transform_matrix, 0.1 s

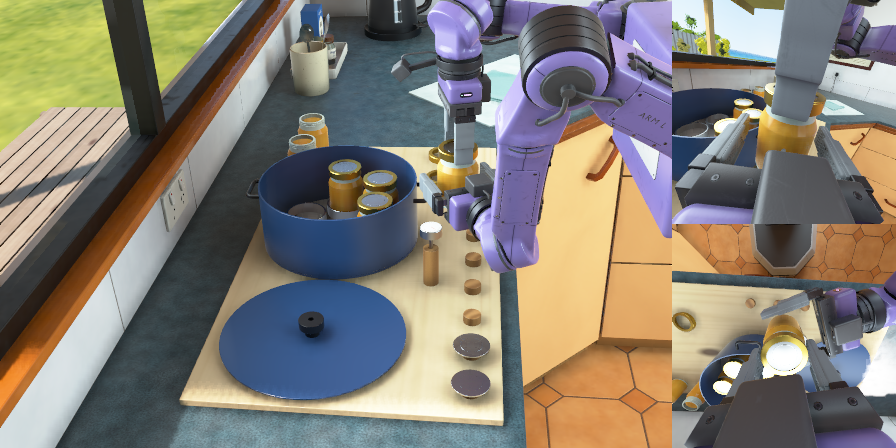R 404 -16 245, 0 0 -100, -16 99 0, 61. L 409 -22 186, 32 -95 0, -95 -32 0, 94. Base. Camera 481 1163 817, 9 -85 -51, -100 -7 -6
right matrix: -0.988 -0.155 -0.001 0.404 -0.155 0.988 0.000 -0.016 0.001 0.000 -1.000 0.245; gripper: 0.061
left matrix: 0.004 -0.949 0.316 0.409 0.000 -0.316 -0.949 -0.022 1.000 0.003 -0.001 0.186; gripper: 0.094
base: 0.000 0.000 0.000

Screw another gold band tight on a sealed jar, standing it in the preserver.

right matrix: -0.988 -0.155 -0.001 0.404 -0.155 0.988 0.000 -0.016 0.001 0.000 -1.000 0.247; gripper: 0.050
left matrix: 0.003 -0.949 0.316 0.409 0.000 -0.316 -0.949 -0.022 1.000 0.003 -0.001 0.186; gripper: 0.055
